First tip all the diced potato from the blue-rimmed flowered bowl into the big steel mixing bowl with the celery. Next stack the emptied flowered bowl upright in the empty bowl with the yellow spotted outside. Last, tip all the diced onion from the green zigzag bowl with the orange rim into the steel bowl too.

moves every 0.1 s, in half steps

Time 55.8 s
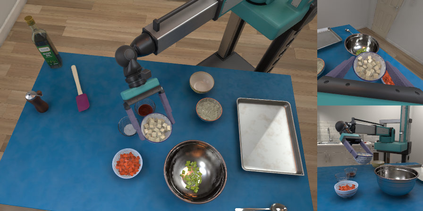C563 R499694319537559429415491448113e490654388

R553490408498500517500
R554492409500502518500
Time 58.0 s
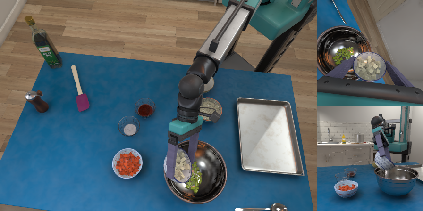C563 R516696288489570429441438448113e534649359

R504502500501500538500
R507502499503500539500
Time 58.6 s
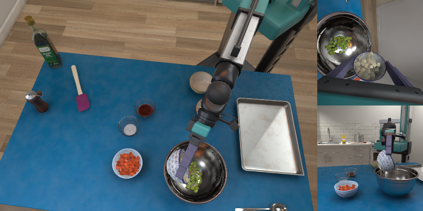C563 R518697288462560430471420447113e554655360

R509498500501500538500
R508496502501500538500
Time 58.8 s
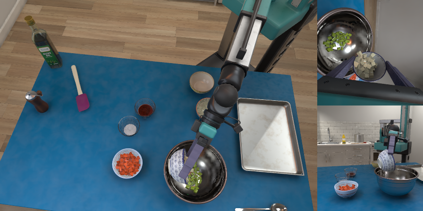C563 R519697288454554430483417447113e559659360

R509496500503500539500
R509496500503502539500
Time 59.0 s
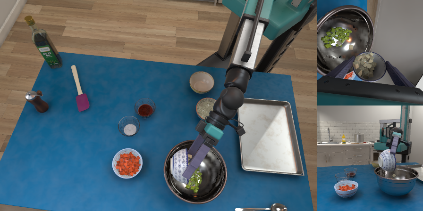C563 R519697288446548430494416446113e565662360

R509496500501502538500
R508496502504502538500
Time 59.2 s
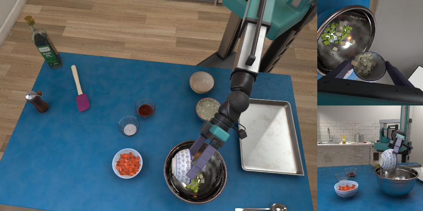C563 R520697288441542431503416447113e570667360

R509494500506504537500
R508496502508508538500
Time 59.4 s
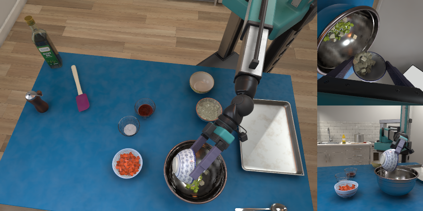C563 R521696288434533433515419444113e574671359

R509496500511510537500
R508496502513512536500
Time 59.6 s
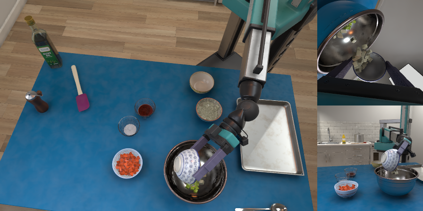C563 R522696288427527437524423440113e579675357

R508492502512514535500
R507492504512514535500
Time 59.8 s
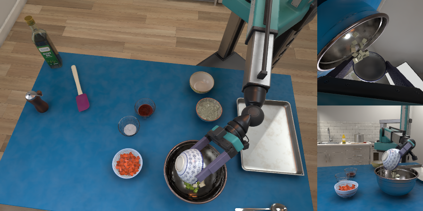C563 R523696288421520442530429436113e583678354

R508494502513514533500
R506494501513514529500
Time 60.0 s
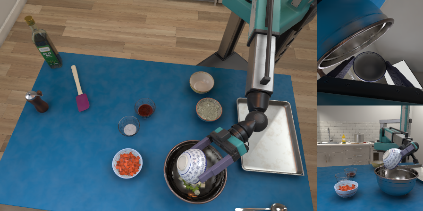C563 R524695289417513446534436431113e587682351

R506496501511512523500
R505496503506508519500
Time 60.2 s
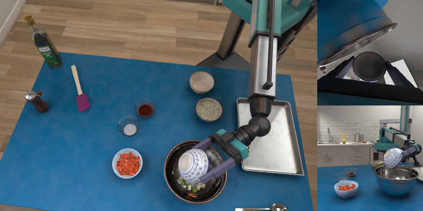C563 R525695289414508450536441428113e590685348

R504496502504506513500
hold
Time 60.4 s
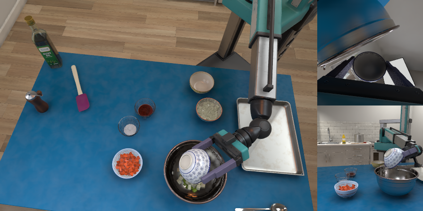C563 R525694289412505452537444426113e591687347

hold
hold
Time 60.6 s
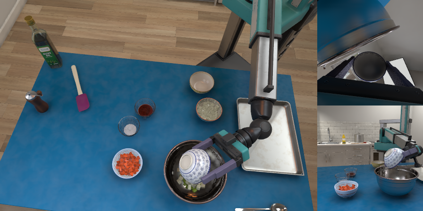C563 R525694289412505452537444426113e591687347

hold
R500500500498498490500
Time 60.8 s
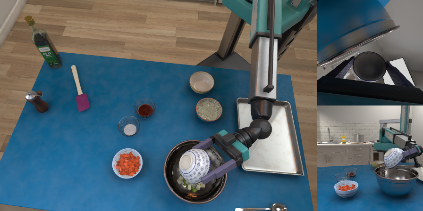C563 R525695289412506452537443426113e591687347

R500498500496496478500
R500496500495496466500
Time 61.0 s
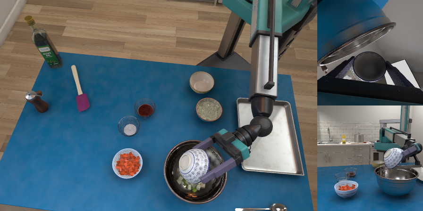C563 R525694289414513450532439428113e590684348

R500494500493494456500
R503494499493492452500
